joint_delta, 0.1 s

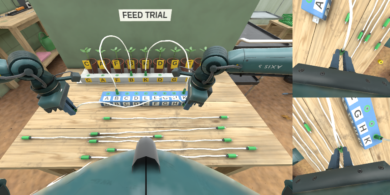R joints 102 48 -109 117 -88 71 -9, 412 -165 101, 6 9 -99, 97 -24 4, 12. L joints 104 71 -111 121 -88 75 -30, 387 288 101, 5 -9 -99, -98 -21 -3, 12. Torso joints 357. Base. Head 0 48. Camera 108 0 483, 67 0 -74, 0 -100 0

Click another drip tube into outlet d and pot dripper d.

R489572532530491418583488 L488524533507552417539489 B500500500 E500499
